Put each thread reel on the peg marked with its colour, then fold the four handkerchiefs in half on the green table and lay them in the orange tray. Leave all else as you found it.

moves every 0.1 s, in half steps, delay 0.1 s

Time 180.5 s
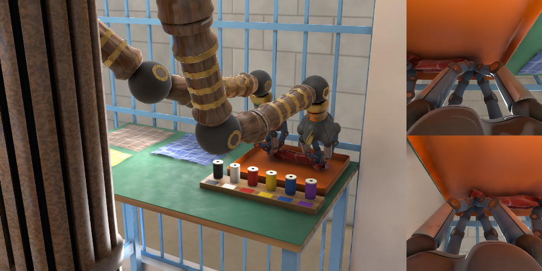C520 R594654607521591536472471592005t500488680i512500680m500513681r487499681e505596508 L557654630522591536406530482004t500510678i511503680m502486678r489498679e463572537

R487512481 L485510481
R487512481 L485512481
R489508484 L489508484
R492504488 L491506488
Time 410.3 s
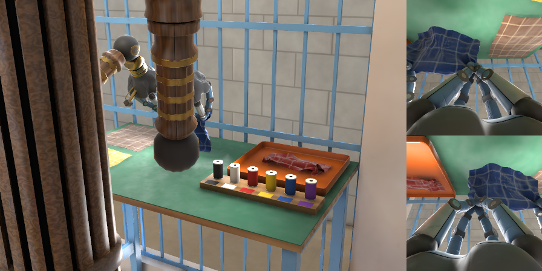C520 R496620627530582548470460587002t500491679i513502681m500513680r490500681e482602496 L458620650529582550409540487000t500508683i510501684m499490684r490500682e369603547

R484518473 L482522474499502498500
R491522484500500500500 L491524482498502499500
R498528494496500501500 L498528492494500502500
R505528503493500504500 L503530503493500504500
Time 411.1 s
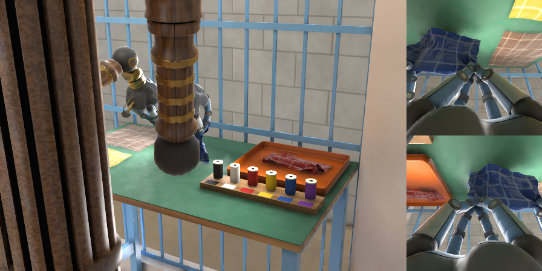C520 R496632627526587543471465589002t500491679i513502681m500513680r490500681e483602497 L458632650527586543408536485000t500508683i510500684m499490684r490499682e372604546

R513520519493500506500 L513522519491500506500
R516520521493500506500 L513522519493498506500
R516520521491500506500 L513522519493498506500i452500466e623492473
R516520521491500505500 L514520521493500506500e619484486
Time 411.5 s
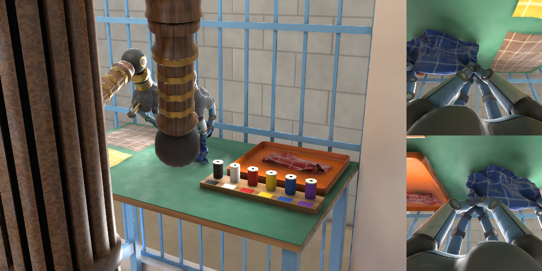C520 R499637632522590537473469591002t500491679i513502681m500513681r490500681e483599504 L461638654523590537407531482000t500508683i510500684m499490684r490499682e397604540

R516522521491498505500 L515520523493500506500
R514522521493500506500e496486538 L515520523493498506500
R514520521493500506500 L515518523493498506500
R514518521493500504500 L514518521493500506500m501547466
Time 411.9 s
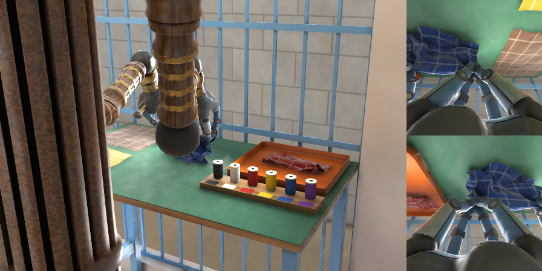C520 R502643637519593531473475593002t500491679i513502681m500513681r490500681e483596512 L464643660520593531406527480000t500508682i510500684m499490684r490499682e417599541

R516516522493500504500 L514518521493500506500
R516516522493500504500 L515516523495500505500
R516516522495500504500 L515514523495498505500
R515514523495500504500 L515514523495498505500
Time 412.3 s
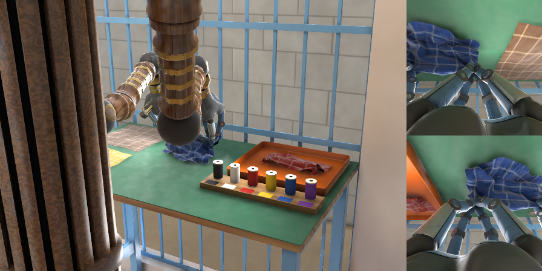C520 R505647642516595525474479594002t500491679i513502681m500513681r490500681e483592521 L467647665516595526405522479000t500507682i510500684m499489684r490499682e429595547

R516514521495500505500 L513512524495500504500
R516512522495500505500 L515512523495500504500
R516514522495500504500 L515514523495500504500
R516514522495500504500 L515514523495500504500
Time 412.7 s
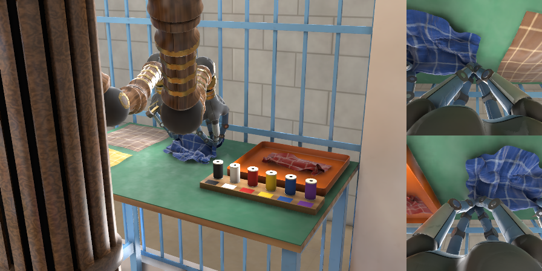C520 R509651648513597521475483595002t500491679i513502681m500513681r490500681e485587529 L471651671513597521404518478000t500507682i510499684m499489684r490499682e436590555

R516514522495500504500 L515512523495500504500e535472538
R515512523495500504500 L515512523497500505500e533470539
R514512521495500504500 L515512523497500503500t500467479
R516510521497500503500 L515512523495500504500
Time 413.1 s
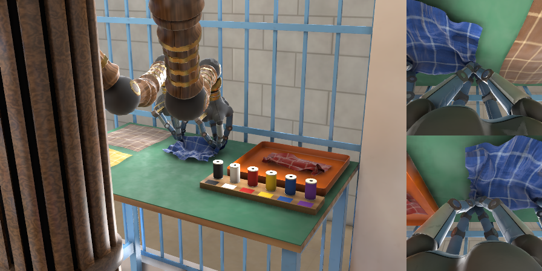C520 R512655654510598516475487596002t500491679i513502681m500513681r490500681e488581539 L474655677511598517404515477000t500507682i510499684m499489684r490499682e442584563

R516512522497500503500 L515512523495500504500
R515510523497500503500 L515508523497500503500
R513506519497500503500 L511506518499500502500
R509504512 L508506512499500502500
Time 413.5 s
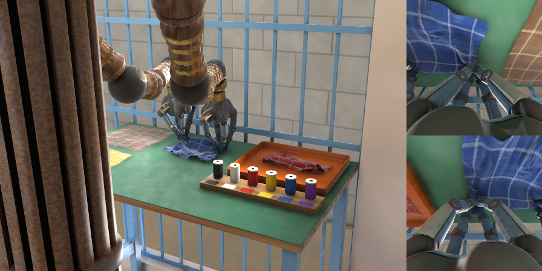C520 R515658659508599513476489596002t500491679i513502681m500513681r490500681e491573547 L477658682508599513403511477000t500507682i510499684m499489684r490499682e445579571

R506502507498500501500 L506504509
R505502503 L504500505500498500500
hold
L500500500500500500500
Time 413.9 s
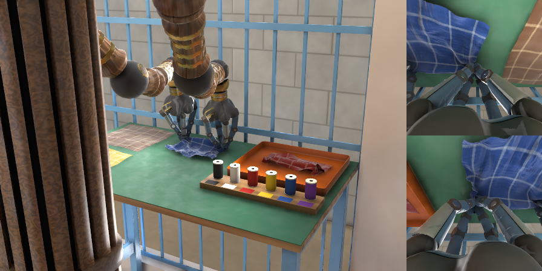C520 R516658660507599512476490597002t500491679i513502681m500513681r490500681e492570550 L478658683508599512403510476000t500507682i510499684m499489684r490499682e446577574

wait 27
Rt500523484i463498473m500464473r533500475
R501498498t500503495i483498486m500484486r511500490
Rt500486499i511498497m500511497r485500499
Rt500478501i522498499m500522499r476501499
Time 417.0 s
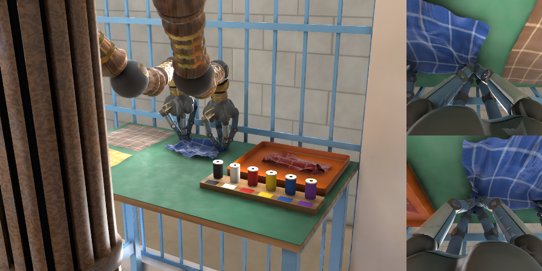C520 R516658660507599512476490597004t500490678i514502680m500514679r489499679e492570550 L478658683508599512403510477000t500507682i510499684m499489684r490499682e446577574

Rt500478502i524498501m500524501r475501500
Rt500485501i516499502m500516502r484500501
Rt500494499i505500500m500505500r494500500
Rt500498500
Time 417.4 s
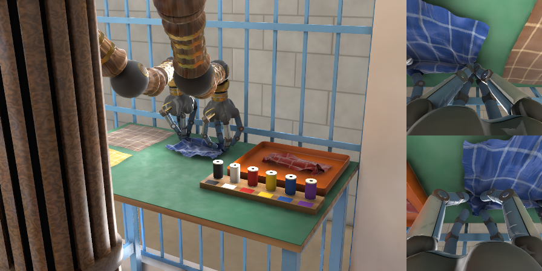C520 R516658660507599512476490597050t500466679i536500679m500536679r465500679e492570550 L478658683508599512403510477000t500507682i510499684m499489684r490499682e446577574

Ri499500500m500499500
R501498498i499500500
hold
R503498497
hold
R501498498
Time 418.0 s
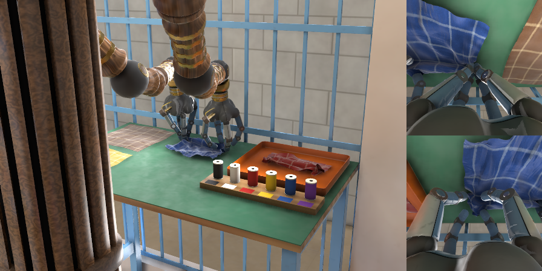C520 R517659660507599512476490597051t500465679i535500679m500535679r465500679e492570550 L478658683508599512403510477000t500507682i510499684m499489684r490499682e446577574

R501496498
R503496497
R503498497
hold
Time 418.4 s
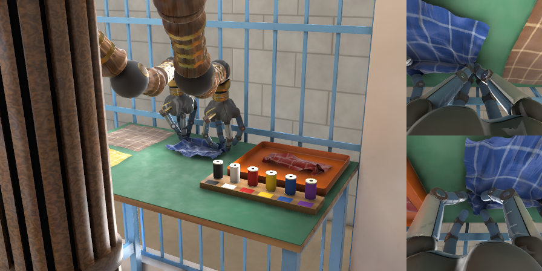C520 R518658661507599512476490597050t500465679i535500679m500535679r465500679e493570551 L478658683508599512403510477000t500507682i510499684m499489684r490499682e446577574

R501496498
R501490496499500502500
R502484493497500503500
R504478491493500504500
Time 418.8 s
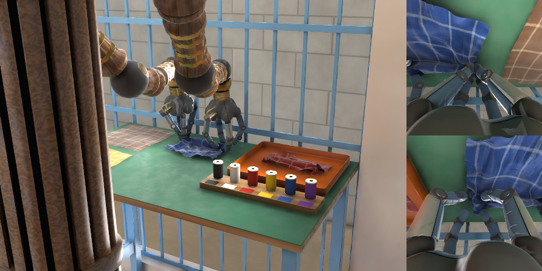C520 R518656660506599510476492597050t500465679i535500679m500535679r465500679e493569551 L478658683508599512403510477000t500507682i510499684m499489684r490499682e446577574

R501476487493500504500
R498480486493500504500
R495490483491500505500
R495496481491500505500
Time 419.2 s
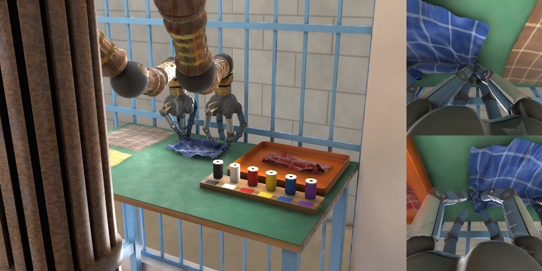C520 R518653657503600504476496597050t500465679i535500679m500535679r465500679e494568552 L478658683508599512403510477000t500507682i510499684m499489684r490499682e446577574

R492500479493500504500
R493500483495500504500
R495500489497500503500
hold
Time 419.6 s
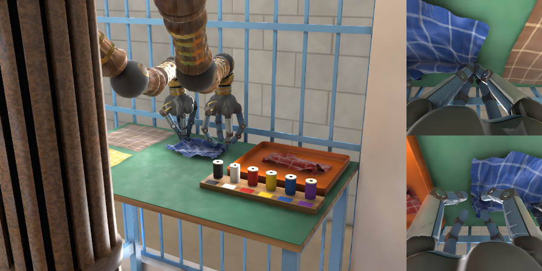C520 R516654654500600500476500597050t500465679i535500679m500535679r465500679e494568552 L478658683508599512403510477000t500507682i510499684m499489684r490499682e446577574

R501498496
hold
hold
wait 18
R495508495 L503500495
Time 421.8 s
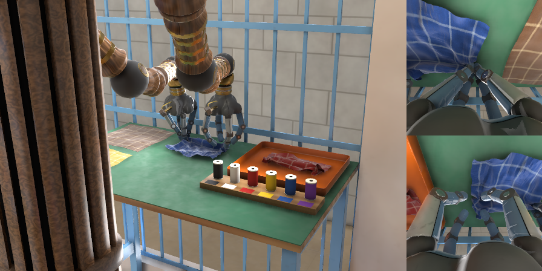C520 R516654654500600500476500597050t500465679i535500679m500535679r465500679e494568552 L478658683508599512403510477000t500507682i510499684m499489684r490499682e446577574

R493516496 L504500493
R493520496 L504500491
R493518496 L504500491
R495516495 L504500491
